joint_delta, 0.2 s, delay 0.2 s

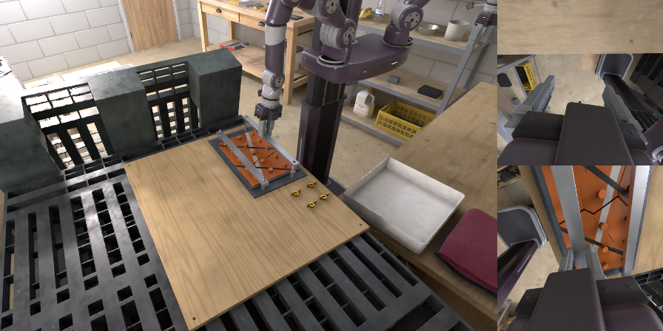R joints 86 42 16 120 3 -8 -89, 78 -527 996, 1 -14 -99, 0 -99 14, 24. L joints 63 29 -12 120 0 43 -63, 216 507 1207, 0 0 -100, 0 -100 0, 94. Torso joints 896. Base. Camera 905 -1067 1672, -66 37 -65, 50 87 -1

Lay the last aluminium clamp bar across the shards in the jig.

R493500501501500498507476 B500500500
